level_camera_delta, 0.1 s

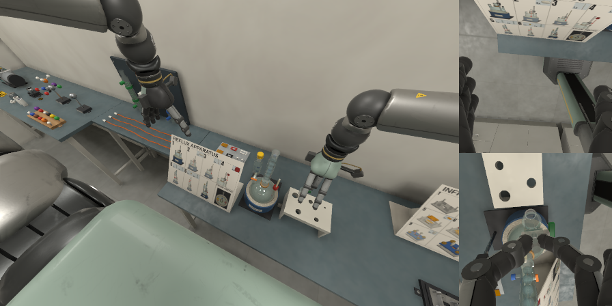R 291 493 268, -4 100 -7, -43 -8 -90, 2, tips 0 -11 144, 23 88 140, 0 9 146, -23 85 142. L -205 341 402, 0 100 0, 90 0 -43, 126, tips 0 76 145, 23 -74 147, 0 -74 147, -23 -74 147. Base. Camera 828, 0 77 64, 100 0 0

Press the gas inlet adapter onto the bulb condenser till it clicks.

R484451513500500500498t500519490i500499501m500471482r500496502 L500500500 B500500500
